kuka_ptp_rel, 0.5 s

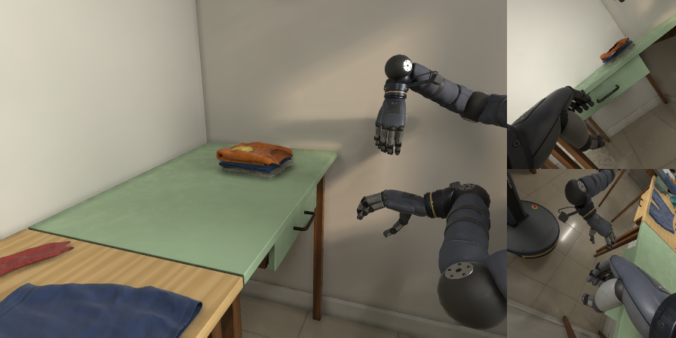R joints 84 55 -61 97 103 -101 -42, 485 -278 918, -2 -31 -95, 5 95 -31, 24, tips 15 27 125, 20 66 126, 4 67 126, -13 67 121, -27 69 109. L joints 58 13 -88 114 -13 -94 84, 514 -67 772, 57 -7 -82, -81 9 -57, 60, tips 15 -9 124, 21 -84 125, 4 -84 126, -13 -85 122, -27 -87 109. Torso joints 515. Base. Camera 455 823 1201, 38 -87 -31, -92 -39 -4

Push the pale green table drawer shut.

END
